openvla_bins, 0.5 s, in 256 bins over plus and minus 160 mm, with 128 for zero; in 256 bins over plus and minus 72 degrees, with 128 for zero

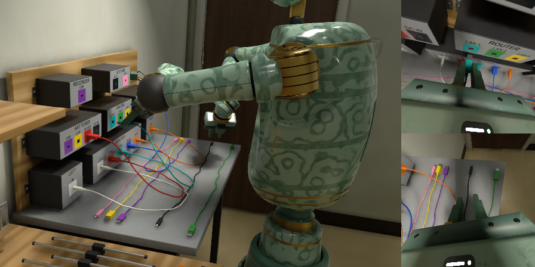R 55 2 1528, -16 51 84, 98 3 17, 24. L -237 -41 1275, -69 63 35, 23 -27 93, 14. Base. Camera 531, 7 -95 -29

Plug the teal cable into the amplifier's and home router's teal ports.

179 125 172 126 158 138 55 128 128 128 128 128 128 1 128 128 128
